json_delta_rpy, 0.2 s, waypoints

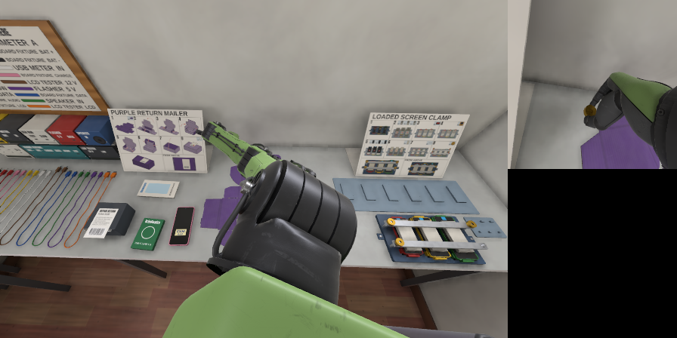R 431 -637 72, -1 0 -100, -17 -98 0, 12, tips 15 28 124, 15 65 125, 7 45 63, -10 42 56. Base. Head -68 53. Camera 77 -70 769, 23 -56 -79, -93 -37 0

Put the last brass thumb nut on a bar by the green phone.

{"arm": {"position": {"x": 0.1, "y": -0.1, "z": 23.7}, "rotation": {"roll": 0.5, "pitch": -0.3, "yaw": 0.2}, "grip": 0.00, "thumb": {"thumb_x": 1.0, "thumb_y": 9.2, "thumb_z": -2.1}, "index": {"index_x": 1.2, "index_y": -7.8, "index_z": -2.2}, "middle": {"middle_x": 0.0, "middle_y": 0.0, "middle_z": -0.1}, "ring": {"ring_x": 0.0, "ring_y": 0.1, "ring_z": -0.1}}, "head": {"pan": 0.1, "tilt": 0.0}}
